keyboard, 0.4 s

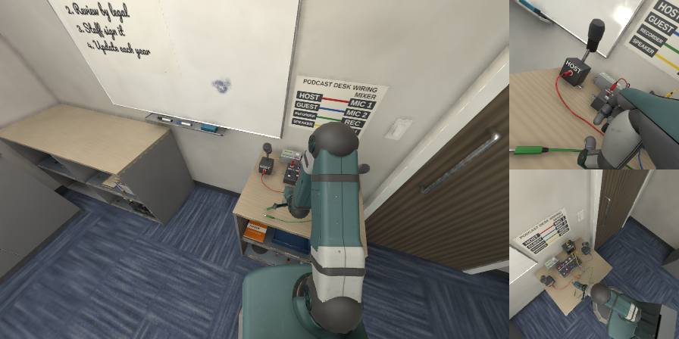R 154 773 494, -15 96 22, 22 -19 96, 12, tips 17 27 106, 18 66 108, 6 43 74. Base. Camera 844, 0 74 68, 100 0 0

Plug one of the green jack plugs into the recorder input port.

> a13 f12 s43 k3 e10 j11
